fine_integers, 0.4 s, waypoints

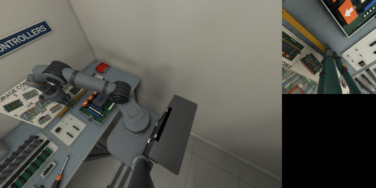R 649 111 32, 0 0 -100, -100 0 0, 28. Base. Camera -27 110 751, 25 -44 -86, -87 -49 0
64852,11104,3197,-22216,22168,58,2784,0,0,0

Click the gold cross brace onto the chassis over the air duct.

61985,9764,10129,-22367,22181,142,1966,4,-30,0
